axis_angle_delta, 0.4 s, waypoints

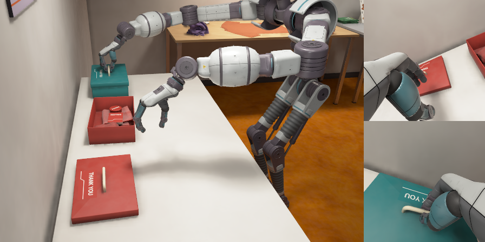R 968 -403 113, 1 16 -99, 95 -31 -4, 0, tips 20 50 152, 27 62 154, 6 59 151. L 928 437 174, 9 1 -100, -99 -12 -9, 62, tips 21 -17 153, 30 -99 155, 6 -99 155. Base. Camera 1205 1530 789, -30 -83 -47, -94 33 2

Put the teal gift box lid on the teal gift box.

right position: -0.1 0.0 -0.3; rotation: -0.13 0.90 0.41 0.1; thumb: 0.5 2.5 -1.0; index: 0.1 -1.8 -0.8; middle: 0.0 -0.3 -0.1
left position: 0.0 0.0 -0.1; gripper: 6.2; thumb: 0.0 0.0 0.0; index: 0.0 0.0 0.0; middle: 0.0 0.0 0.0
base: 0.0 0.0 0.0
